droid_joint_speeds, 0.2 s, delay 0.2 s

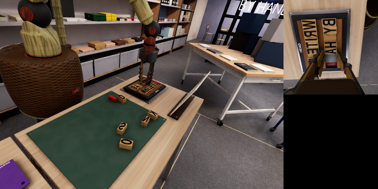R joints -18 19 35 90 0 36 125, 560 178 38, 0 0 -100, -96 28 0, 41. Torso joints 255. Base. Camera 745 -567 411, -21 82 -53, 94 32 12

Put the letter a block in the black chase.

[0.00, 0.00, 0.00, 0.00, 0.00, 0.00, 0.00, 0.58, 0.000, 0.000, 0.000, 0.00]
